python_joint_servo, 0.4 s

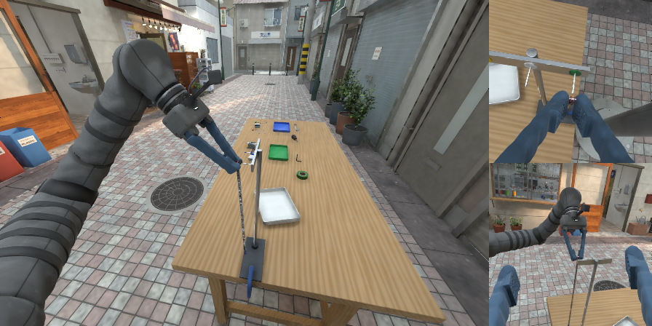R joints 45 56 29 132 -77 89 -35, 285 -223 551, 31 95 -7, 92 -28 29, 124. L joints 78 39 -35 111 -111 122 -55, 434 97 385, -1 -64 -76, -100 1 0, 6. Camera 108 15 599, 84 14 -53, 17 -99 0
right.servo_j([0.786, 0.969, 0.503, 2.308, -1.341, 1.554, -0.617])
right.gripper.move(0.124)
left.servo_j([1.355, 0.679, -0.608, 1.938, -1.935, 2.137, -0.968])
left.gripper.move(0.006)

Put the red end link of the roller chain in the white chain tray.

left.servo_j([1.390, 0.736, -0.624, 1.842, -1.932, 2.149, -1.044])
left.gripper.move(0.000)
